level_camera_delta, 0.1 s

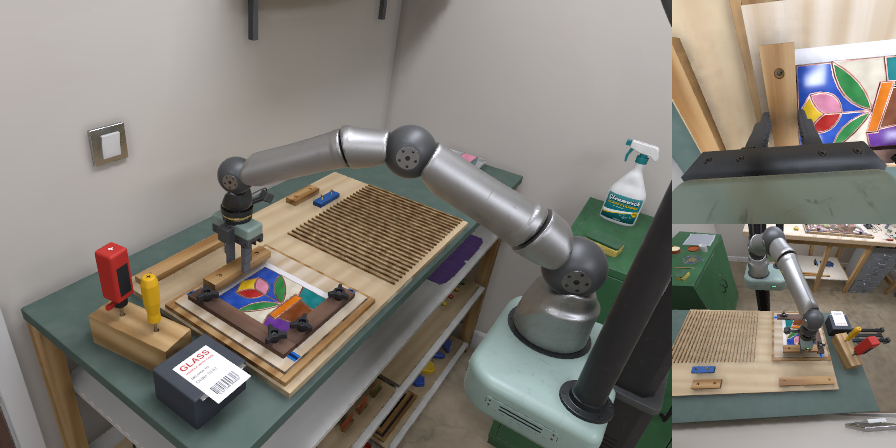R -168 689 953, 0 100 0, 81 0 -58, 37. Base. Camera 762, 4 51 86, 100 -8 0

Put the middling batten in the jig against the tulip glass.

R500508499500500500490 B500500500
